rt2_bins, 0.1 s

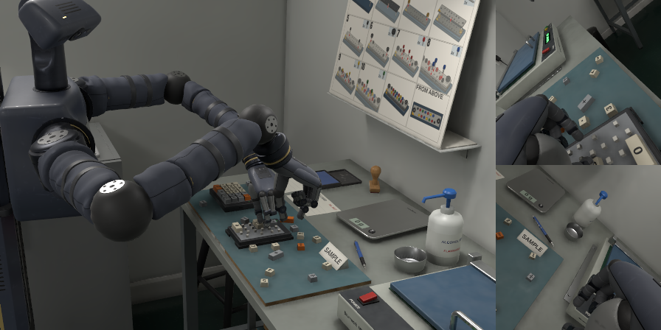R 505 -344 224, -8 -1 -100, 97 21 -8, 12, tips 15 28 124, 15 66 126, 6 43 74, -10 40 66, -21 39 60. L 527 -30 57, 4 -14 -99, -17 97 -14, 11, tips 15 -29 124, 15 -67 125, 7 -44 74, -9 -41 66, -21 -39 59. Base. Camera 142 -1485 793, 21 91 -36, 97 -23 1

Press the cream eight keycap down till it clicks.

0 128 128 128 128 128 128 226 128 128 128 128 128 128 128 128 128 128 128 128 128 128 128 128 129 126 128 128 128 217 128 128 128 128 128 128 128 128 128 128 128 128 128 128 128 128 128 128
